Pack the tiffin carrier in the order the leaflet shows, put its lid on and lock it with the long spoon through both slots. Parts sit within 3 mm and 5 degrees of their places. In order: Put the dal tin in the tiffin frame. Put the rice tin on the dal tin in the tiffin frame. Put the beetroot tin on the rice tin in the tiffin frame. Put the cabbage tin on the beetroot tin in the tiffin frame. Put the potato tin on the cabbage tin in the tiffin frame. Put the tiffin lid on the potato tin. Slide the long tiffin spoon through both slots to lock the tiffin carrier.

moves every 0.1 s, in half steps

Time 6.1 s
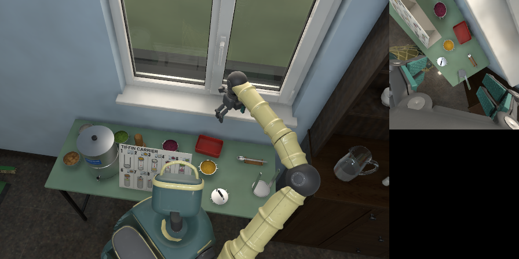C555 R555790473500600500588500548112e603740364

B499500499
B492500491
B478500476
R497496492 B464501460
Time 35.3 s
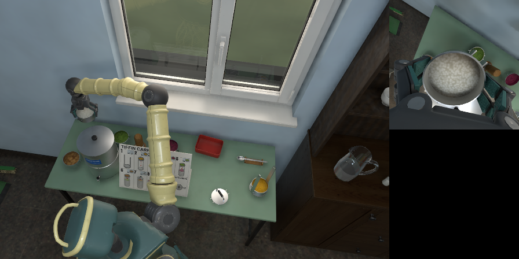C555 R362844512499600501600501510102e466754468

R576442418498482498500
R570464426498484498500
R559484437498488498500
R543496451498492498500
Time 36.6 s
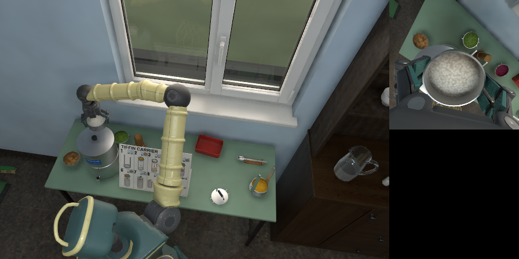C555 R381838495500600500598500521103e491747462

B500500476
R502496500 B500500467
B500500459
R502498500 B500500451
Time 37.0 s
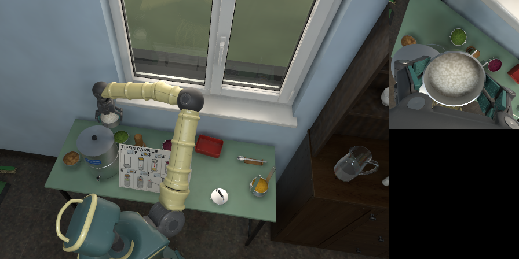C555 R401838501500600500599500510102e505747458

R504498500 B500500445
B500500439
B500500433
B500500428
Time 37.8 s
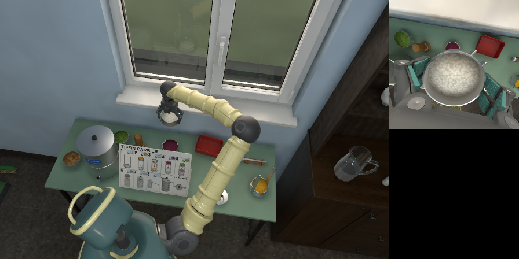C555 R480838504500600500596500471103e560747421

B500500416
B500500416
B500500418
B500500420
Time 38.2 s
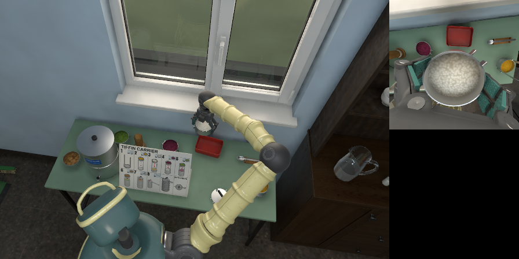C555 R532838488500600500584500445103e585747390

B500500423
B500500427
R497498500 B500500432
B500500437
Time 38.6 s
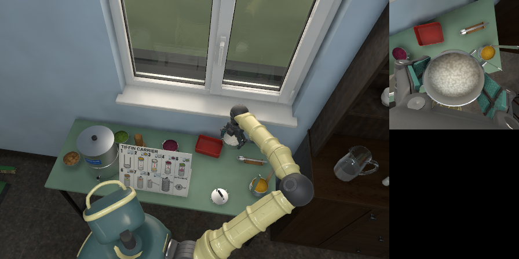C555 R568838465500600500570500429102e599747358

B500500443
R496498500 B500500450
B500500457
R497498503 B500500465
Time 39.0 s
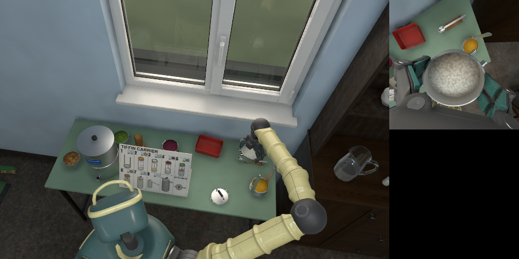C555 R589838447500600500559500419103e604747334

B500500473
R497498503 B500500481
B500500490
R495498502
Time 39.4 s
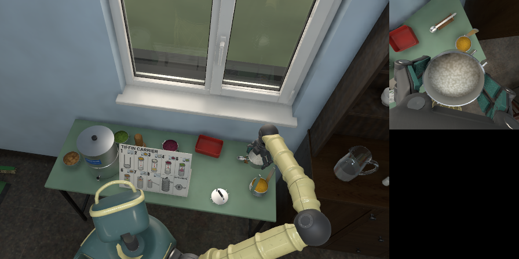C555 R595838440500600500555500417102e605747325

hold
hold
hold
hold
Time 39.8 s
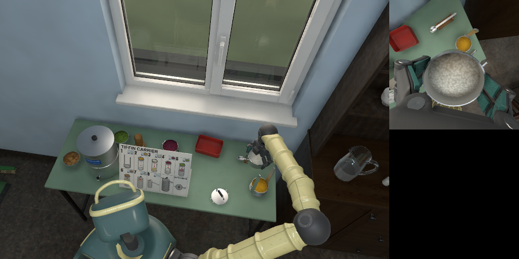C555 R594838440500600500555500417102e605747325

R510498497500496500500
R524502494500492500500
R545512488500486500500
R564524482500478500500
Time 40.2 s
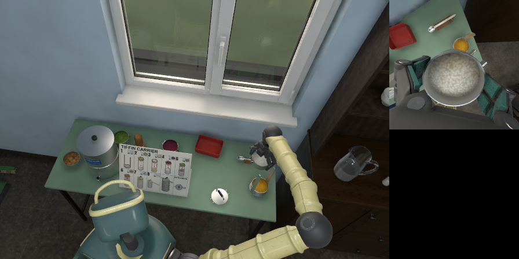C555 R601840439500600500562500422102e607750323

R578544479500472500500
R582560478500468500500
R573570481500468500500
R559570485501470498500
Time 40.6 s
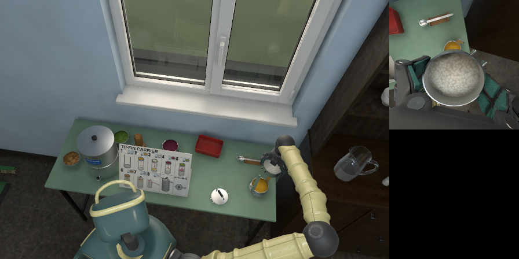C555 R618854434499600500579500438102e616761319

R543562488501474498500
R529552491501480498500
R515536495501486498500
R505520498500492500500
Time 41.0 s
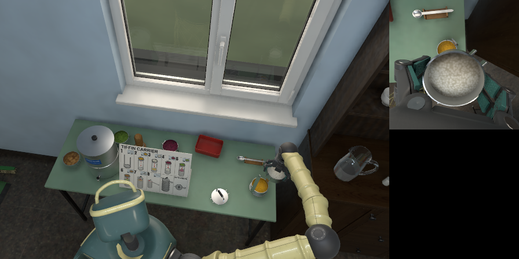C555 R624864432500600500586500450102e620768319

R498508499
hold
hold
hold
R494498500501502498500
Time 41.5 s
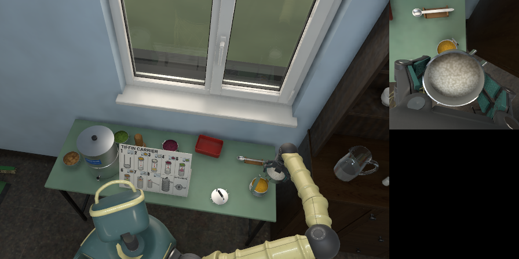C555 R624865432500600500587500450102e620768319

R490498499501504498500
R489498496500506500500
R491502497500506500500
R490514505
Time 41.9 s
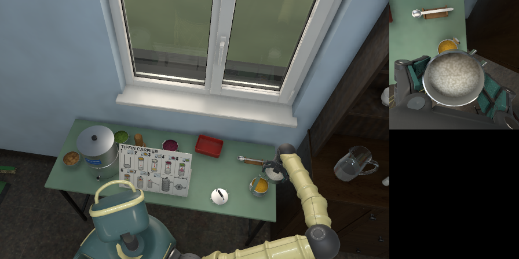C555 R622866432500600501585500447102e620768318

R488524515
R485526524
R482522526
R482512526
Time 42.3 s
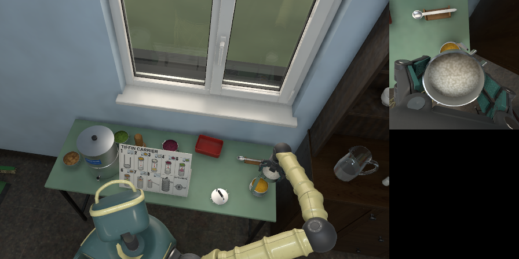C555 R619871436500600500585500447103e619769325

R482502526
R486500522
R488502517
R492510512
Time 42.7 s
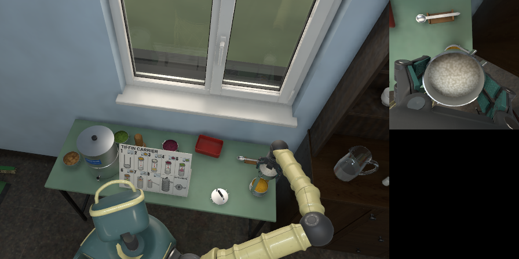C555 R616873441500600500585500447102e618768330

R494518504
R498526499
R498532499
R498540499
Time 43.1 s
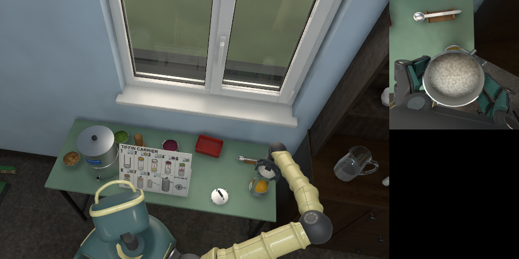C555 R616878441500600500585500447103e618771332

R499550502
R499568502
R497580501
R498586499
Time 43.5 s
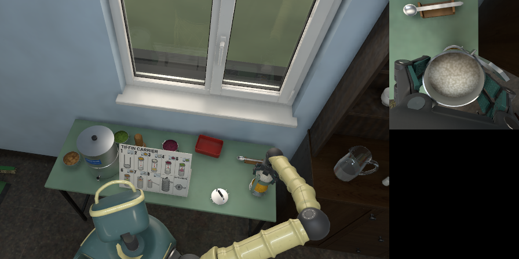C555 R616892441500600500585500447102e619776337

R498586499
R498580499
R498572499
R501556498
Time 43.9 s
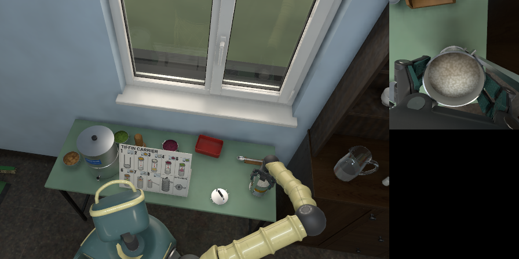C555 R616912441500600500585500447102e621784343

R501542498
R498524499
R498514499
R498506499
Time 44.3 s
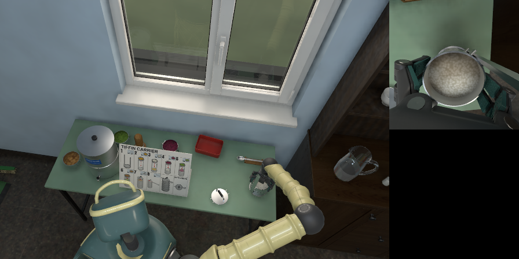C555 R616917441500600500585500447103e621787345

hold
hold
R500500500498500499514
hold
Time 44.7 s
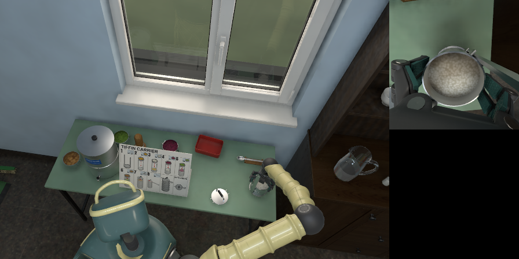C555 R616918441500600500584500446111e621788345

hold
hold
R498492499
R498480499
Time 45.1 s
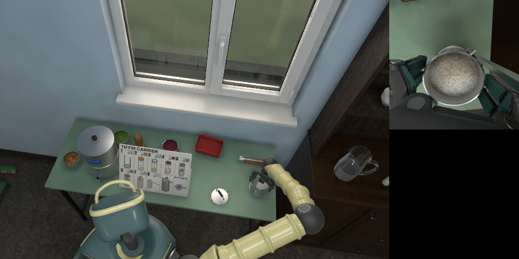C555 R616917441500600500584500446112e621787345

R497454501
R497426501
R497398501
R499378502500500500500
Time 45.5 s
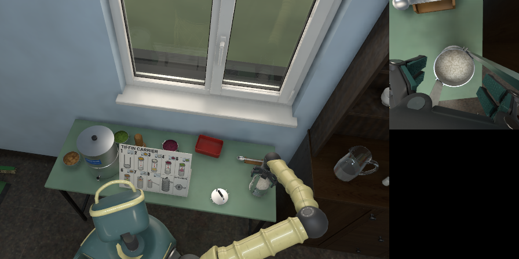C555 R616899441501600500584500446112e620781340

R500372500
R498380499
R497398501
R495420502
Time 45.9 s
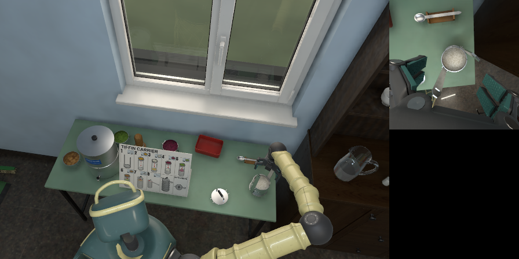C555 R616875441500600501584500446112e618771332

R480444510
R451462523498502499500
R421476537500504500500
R397484550500508500500
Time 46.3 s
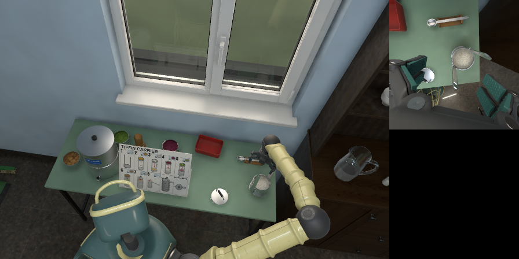C555 R607868446501600500584500445112e614765335

R384492556500512500500
R379500559500516500500
R382508557499518502500
R382512556499520502500e440478585
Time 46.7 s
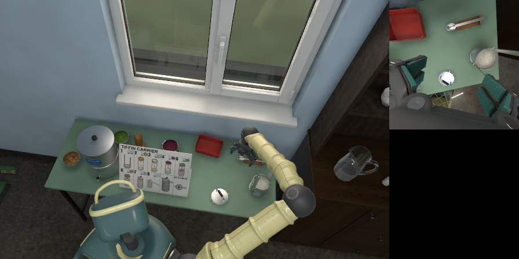C555 R579868460501600500576499435112e604759352

R384514556502522501500
R384518556502524501500
R388522553500526500500
R391524555502528501500
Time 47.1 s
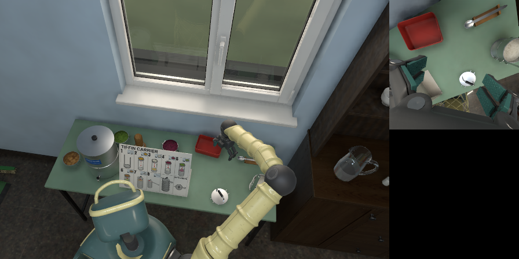C555 R554873472501600499562499422112e589756371

R392524553502530501500
R393528551502530501500
R395530551502530501500
R395534551501530503500
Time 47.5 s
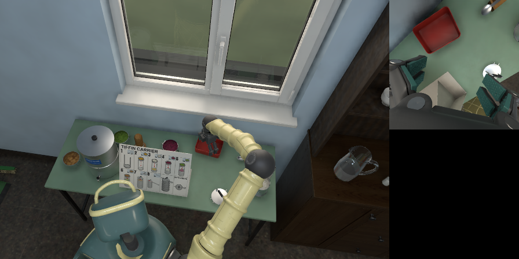C555 R534878482501600500545499411112e572757388

R397538550501532503500e414516569
R400540549500532500500
R398540548500532500500
R400546547502532501500
